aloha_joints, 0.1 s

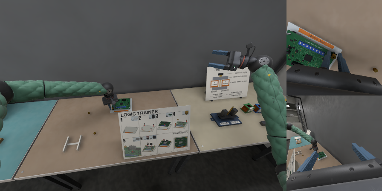R joints 26 42 1 105 -71 63 -57, 793 -369 477, 46 89 -7, 87 -43 23, 110. L joints 79 47 -107 95 -101 66 -105, 775 283 43, 0 0 -100, -40 92 0, 22. Torso joints 801. Base. Camera 148 2 766, 74 3 -68, 4 -100 0
[1.387, 0.824, -1.873, 1.666, -1.761, 1.147, -1.827, 0.20, 0.460, 0.740, 0.025, 1.837, -1.236, 1.099, -0.999, 1.00, 0.801, 0.000, 0.000, 0.000]

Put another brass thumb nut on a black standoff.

[1.403, 0.852, -1.858, 1.690, -1.745, 1.166, -1.772, 0.20, 0.460, 0.740, 0.025, 1.837, -1.237, 1.098, -0.998, 1.00, 0.801, 0.000, 0.000, 0.000]
